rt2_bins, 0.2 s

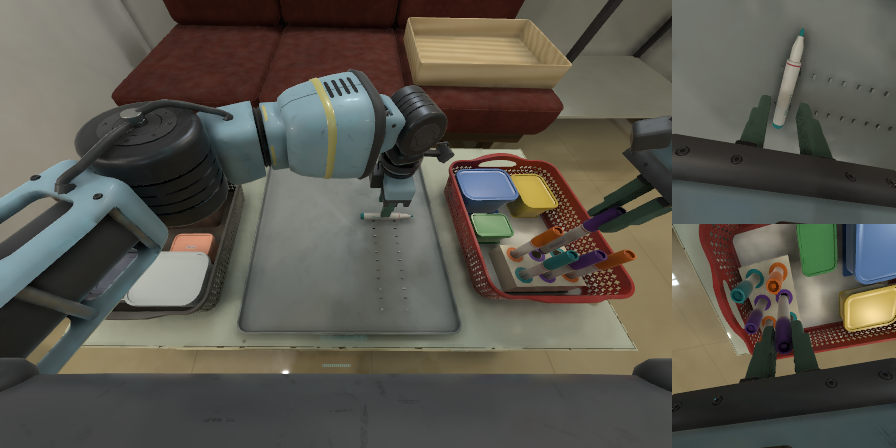R 484 -403 185, -1 -1 -100, 100 1 -1, 18. L 596 -109 56, 0 0 -100, -100 0 0, 30. Base. Head 0 60. Camera 310 0 468, 50 0 -87, 0 -100 0

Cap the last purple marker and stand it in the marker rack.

0 128 127 123 125 129 128 255 127 124 117 128 128 128 186 128 128 128 128 128
